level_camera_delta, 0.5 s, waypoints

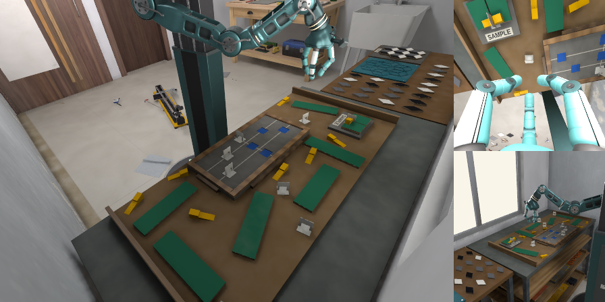R 298 340 834, 0 100 0, -100 0 -4, 32, tips 0 -24 152, 21 12 153, -21 12 152. Base. Camera 563, -4 64 77, 100 7 0

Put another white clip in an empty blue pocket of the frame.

R500623500500500500501t500499501i501501499m500500500 B500500500
